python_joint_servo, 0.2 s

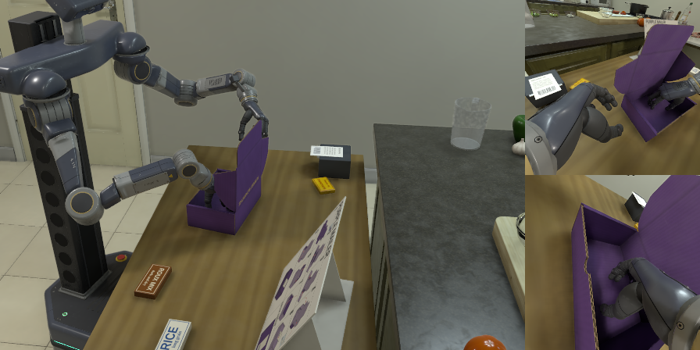R joints 30 50 -71 84 56 -65 -17, 520 -29 18, 2 -1 -100, 53 85 0, 54, tips 15 12 125, 23 80 126, 7 83 126, -10 40 67, -21 39 59. L joints 70 56 -67 92 90 -68 14, 507 223 151, -10 -67 -74, -99 15 0, 36, tips 15 -21 124, 24 -73 125, 6 -73 125, -10 -41 66, -21 -39 59. Torso joints 492. Base. Camera 1214 -1364 1008, -33 80 -50, 92 38 0
right.servo_j([0.531, 0.872, -1.235, 1.475, 0.986, -1.132, -0.292])
right.gripper.move(0.054)
right.move_thumb(0.015, 0.012, 0.125)
right.move_index(0.023, 0.080, 0.126)
right.move_middle(0.007, 0.083, 0.126)
right.move_ring(-0.010, 0.040, 0.067)
right.move_little(-0.021, 0.039, 0.059)
left.servo_j([1.225, 0.981, -1.175, 1.610, 1.573, -1.196, 0.253])
left.gripper.move(0.036)
left.move_thumb(0.015, -0.021, 0.124)
left.move_index(0.024, -0.073, 0.125)
left.move_middle(0.006, -0.073, 0.125)
left.move_ring(-0.010, -0.041, 0.066)
left.move_little(-0.021, -0.039, 0.059)
torso.move(0.492)
base.move(0.000, 0.000, 0.000)

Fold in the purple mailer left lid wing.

right.servo_j([0.530, 0.854, -1.252, 1.451, 0.970, -1.118, -0.302])
right.gripper.move(0.058)
right.move_thumb(0.016, 0.012, 0.125)
right.move_index(0.024, 0.088, 0.126)
right.move_middle(0.006, 0.082, 0.125)
left.servo_j([1.195, 0.970, -1.162, 1.578, 1.567, -1.162, 0.289])
left.gripper.move(0.037)
left.move_index(0.024, -0.072, 0.125)
left.move_middle(0.006, -0.073, 0.126)
torso.move(0.491)
